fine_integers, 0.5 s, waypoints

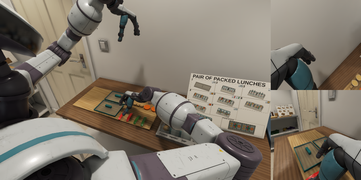R 552 183 82, -46 36 -81, 50 86 10, 45, tips 22 13 154, 22 102 155, 9 55 92. L 720 240 488, 0 0 -100, -100 0 0, 119, tips 22 14 152, 30 -130 154, 6 -130 154. Base. Camera 88 -388 716, 59 57 -57, 66 -75 -6
55201,18255,8249,-6222,-24769,-3306,4477,2166,1314,15367,2155,10201,15484,895,5462,9234,71971,23981,48788,-22205,22196,48,11900,2152,1364,15191,2991,-12959,15360,582,-13010,15448,0,0,0

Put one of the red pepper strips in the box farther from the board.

55627,18718,8350,-1112,-27039,-814,2616,2164,2806,15369,2156,9193,15487,897,5467,9170,71949,23981,48813,-22206,22202,33,11900,2153,1364,15191,2991,-12959,15360,582,-13010,15449,3,-20,-1
